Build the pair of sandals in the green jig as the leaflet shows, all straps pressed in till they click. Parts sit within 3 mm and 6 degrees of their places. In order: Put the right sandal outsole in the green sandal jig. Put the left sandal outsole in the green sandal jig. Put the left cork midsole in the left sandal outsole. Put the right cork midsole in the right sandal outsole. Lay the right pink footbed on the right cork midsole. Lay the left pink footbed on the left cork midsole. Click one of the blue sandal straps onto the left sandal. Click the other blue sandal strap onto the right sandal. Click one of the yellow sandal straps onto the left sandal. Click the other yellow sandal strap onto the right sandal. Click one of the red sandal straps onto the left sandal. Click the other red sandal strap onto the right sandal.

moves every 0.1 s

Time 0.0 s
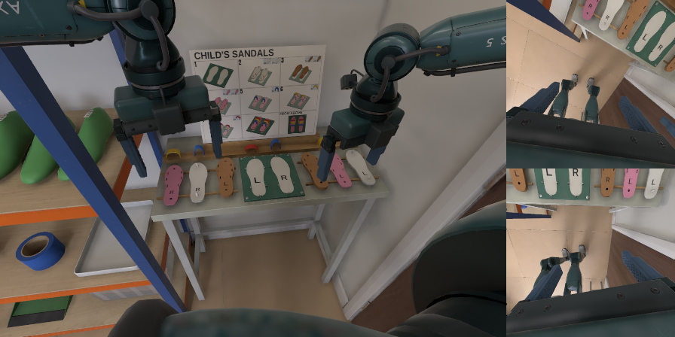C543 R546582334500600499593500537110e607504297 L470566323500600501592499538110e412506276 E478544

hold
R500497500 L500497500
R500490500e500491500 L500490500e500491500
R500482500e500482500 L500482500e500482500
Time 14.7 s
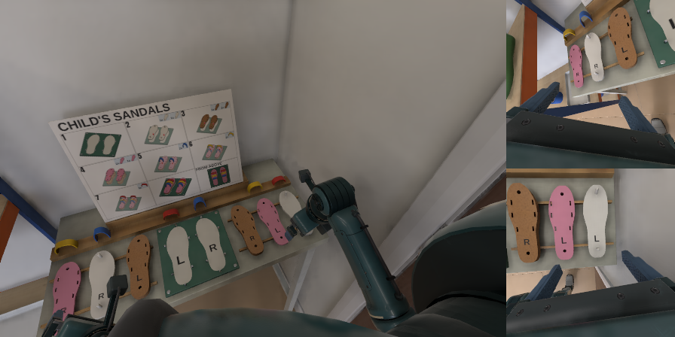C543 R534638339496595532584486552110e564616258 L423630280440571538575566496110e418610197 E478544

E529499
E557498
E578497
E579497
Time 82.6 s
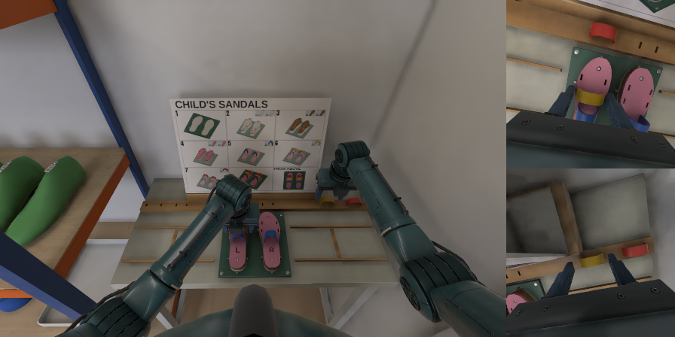C543 R558645371499598520600500501063e571596286 L488648344499598521600501500058e446607273 E500543

hold
R500501500 L500499500
R500507500 L500490500
R500514501500500500495 L499480501
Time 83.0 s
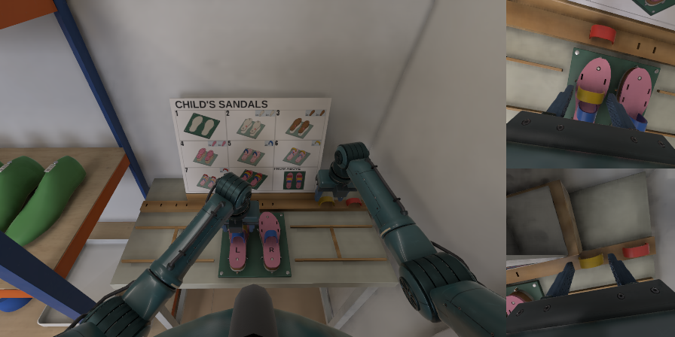C543 R558647371499598520600500501062e571596286 L488645344499598521600501500062e446607273 E500543

R500516501 L497476503
R500513500 L493478508
R499508500 L483487518500499500500
R499504500501500500495 L473499528
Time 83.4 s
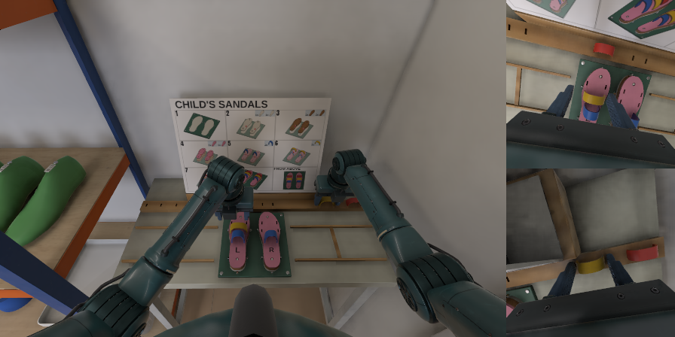C543 R558652372500598520600500501053e570596286 L483638350499598521600501501062e445605277 E500543

L469511533
R500501500500500500495 L472517530
L482517519
R500500500500500500495 L491514509
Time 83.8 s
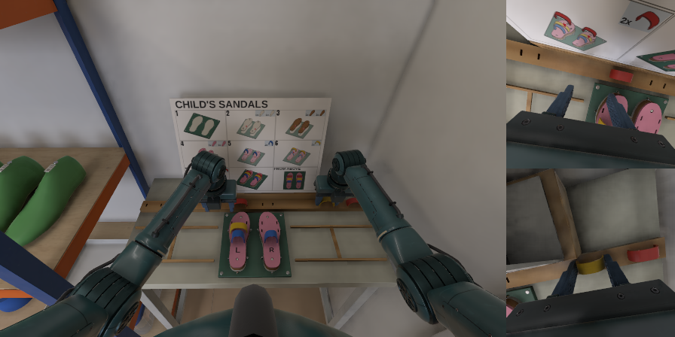C543 R558652372500598521600500501049e570596286 L474645360499598520600501501062e442601282 E500543

L498507503
hold
L500501500
hold
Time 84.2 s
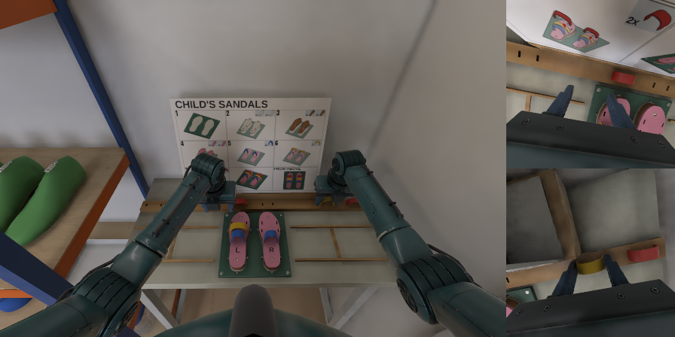C543 R558652372500598521600500501049e570596286 L473646361499598521600501501062e441601282 E500543

R500499500
R500492500
R500484499
R495480497
